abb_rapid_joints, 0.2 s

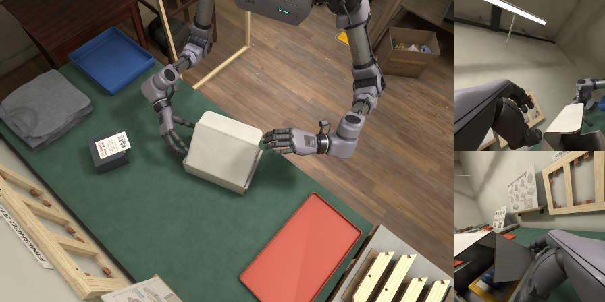R joints 6 6 108 56 -67 8, 518 -111 109, -1 80 -60, 97 14 17, 96, tips 15 -12 123, 26 104 125, 5 106 125, -16 106 122, -39 99 105. L joints 6 37 113 118 -54 -55, 483 175 242, 25 -80 -55, -32 46 -83, 41, tips 15 -19 125, 23 -74 125, 5 -75 125, -13 -75 122, -34 -75 110. Torso joints 478. Base. Camera 935 187 1047, -41 -14 -90, -39 92 3
T_ROB_R: MoveAbsJ [6.1,5.7,108.0,56.1,-66.7,8.3], vmax, fine, tool0;
T_ROB_R: g_MoveTo 96.0;
T_ROB_R: Set_thumb [14.7,-12.3,122.9];
T_ROB_R: Set_index [25.8,104.4,124.8];
T_ROB_R: Set_middle [5.0,106.1,125.4];
T_ROB_R: Set_ring [-16.1,106.3,121.8];
T_ROB_R: Set_little [-39.0,98.7,104.9];
T_ROB_L: MoveAbsJ [6.2,37.5,112.5,117.8,-54.2,-55.2], vmax, fine, tool0;
T_ROB_L: g_MoveTo 40.6;
T_ROB_L: Set_thumb [15.1,-19.0,124.7];
T_ROB_L: Set_index [22.9,-74.3,125.5];
T_ROB_L: Set_middle [5.0,-74.9,125.2];
T_ROB_L: Set_ring [-13.3,-74.9,121.7];
T_ROB_L: Set_little [-33.9,-75.1,109.5];
Set_torso [477.8];
Set_base [0.0,0.0,0.0];

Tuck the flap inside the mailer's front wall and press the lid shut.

T_ROB_R: MoveAbsJ [6.2,3.2,109.0,49.2,-68.6,13.9], vmax, fine, tool0;
T_ROB_R: Set_thumb [14.8,-11.9,123.5];
T_ROB_R: Set_index [26.2,105.8,124.6];
T_ROB_R: Set_middle [5.0,105.7,125.3];
T_ROB_R: Set_ring [-15.7,106.3,121.8];
T_ROB_R: Set_little [-39.8,101.1,103.6];
T_ROB_L: MoveAbsJ [4.3,39.1,116.4,117.8,-48.9,-55.9], vmax, fine, tool0;
T_ROB_L: Set_thumb [15.2,-19.2,124.8];
T_ROB_L: Set_index [23.1,-74.4,125.5];
T_ROB_L: Set_middle [5.0,-75.0,125.1];
T_ROB_L: Set_ring [-13.0,-74.3,121.7];
T_ROB_L: Set_little [-33.6,-75.3,109.5];
Set_base [-0.1,-0.1,0.0];
